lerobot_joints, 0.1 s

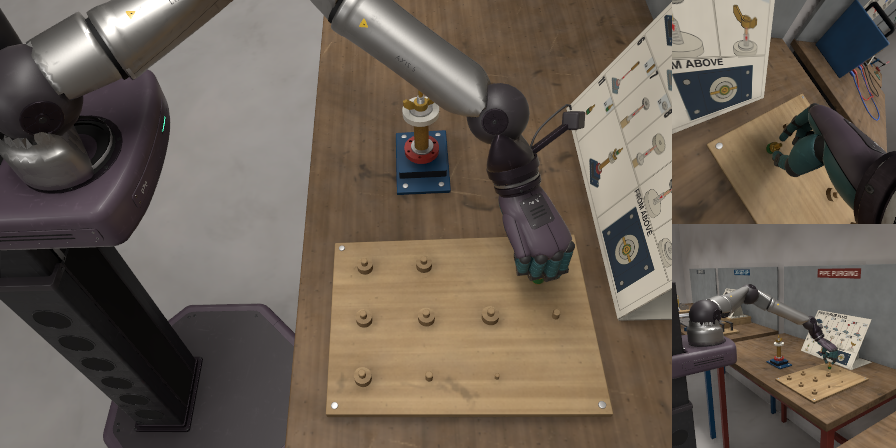R joints -33 82 -59 70 37 36 55, 688 -65 903, 0 0 -100, 45 -89 0, 9, tips 15 29 123, 16 63 125, 6 43 73, -10 40 65, -21 39 59. Torso joints 803. Base. Camera 519 -558 1689, -13 59 -80, 99 5 -13
{"j1.pos": -33.0, "j2.pos": 82.2, "j3.pos": -58.7, "j4.pos": 70.4, "j5.pos": 37.1, "j6.pos": 36.0, "j7.pos": 54.9, "grip.pos": 9, "thumb_x.pos": 15.4, "thumb_y.pos": 29.4, "thumb_z.pos": 123.4, "index_x.pos": 15.7, "index_y.pos": 63.1, "index_z.pos": 124.7, "middle_x.pos": 6.0, "middle_y.pos": 43.4, "middle_z.pos": 73.1, "ring_x.pos": -9.7, "ring_y.pos": 40.2, "ring_z.pos": 65.2, "little_x.pos": -21.1, "little_y.pos": 39.0, "little_z.pos": 58.8, "t1.pos": 802.8, "forward.pos": 0.0, "left.pos": 0.0, "turn_left.pos": 0.0}

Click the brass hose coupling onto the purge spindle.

{"j1.pos": -32.9, "j2.pos": 82.6, "j3.pos": -58.5, "j4.pos": 70.2, "j5.pos": 37.2, "j6.pos": 35.8, "j7.pos": 55.1, "grip.pos": 5, "thumb_x.pos": 15.4, "thumb_y.pos": 33.4, "thumb_z.pos": 122.4, "index_x.pos": 15.7, "index_y.pos": 59.1, "index_z.pos": 123.8, "middle_x.pos": 6.0, "middle_y.pos": 43.4, "middle_z.pos": 72.1, "ring_x.pos": -9.7, "ring_y.pos": 40.2, "ring_z.pos": 64.2, "little_x.pos": -21.1, "little_y.pos": 39.0, "little_z.pos": 57.8, "t1.pos": 802.8, "forward.pos": 0.0, "left.pos": 0.0, "turn_left.pos": 0.0}
